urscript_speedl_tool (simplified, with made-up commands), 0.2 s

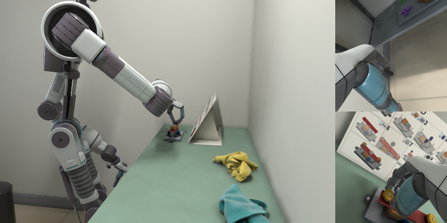R 55 412 1760, 2 100 0, 98 -1 -17, 2, tips 10 47 149, 35 77 154, 8 62 148. L -274 836 1728, -9 99 14, -98 -6 -19, 119, tips 22 14 152, 30 -130 154, 6 -130 154. Camera 1281, 0 20 98, 100 0 0

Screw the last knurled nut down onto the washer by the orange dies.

right: speedl(in_tool([-0.001, 0.001, 0.000, 0.00, 0.00, 0.00]), a=5)
right: rq_move(255)
right: set_thumb([-0.006, -0.018, 0.016])
right: set_index([0.001, 0.010, 0.004])
right: set_middle([0.001, 0.005, 0.001])
left: speedl(in_tool([0.001, 0.000, 0.000, 0.00, 0.00, 0.00]), a=5)
left: rq_move(0)
left: set_thumb([0.000, 0.000, 0.000])
left: set_index([0.000, 0.000, 0.000])
left: set_middle([0.000, 0.000, 0.000])
